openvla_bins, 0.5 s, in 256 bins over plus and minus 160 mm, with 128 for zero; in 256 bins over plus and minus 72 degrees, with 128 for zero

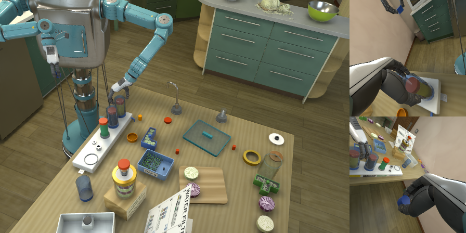R -588 -218 1401, -9 72 69, 27 69 -68, 22, tips 15 25 124, 21 63 125, 4 62 125. L -294 -93 1493, -8 71 70, 89 -27 38, 65, tips 15 -7 125, 21 -87 126, 4 -87 126. Base. Camera 1146, 9 -72 -69

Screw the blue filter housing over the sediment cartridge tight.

128 128 128 128 128 128 20 128 128 128 128 128 128 128 128 128 128 128 128 133 87 88 172 128 128 128 128 128 128 128 128 128 128 128 128
